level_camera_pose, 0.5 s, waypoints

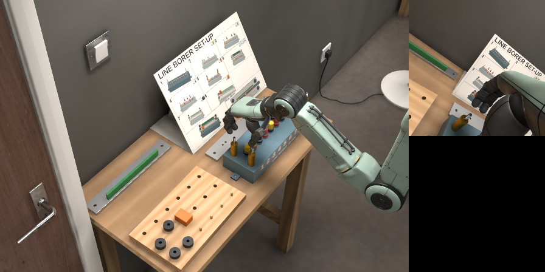R 107 1260 1174, -4 100 6, -72 -8 69, 57, tips 19 18 149, 31 94 150, 8 94 150, -13 48 79. Base. Camera 1426, 0 73 68, 100 0 0
R527815544496600506428492569057t500500500i500500500m500500500r500500500 B500500500

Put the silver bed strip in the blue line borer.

R515816553499599517476483596057
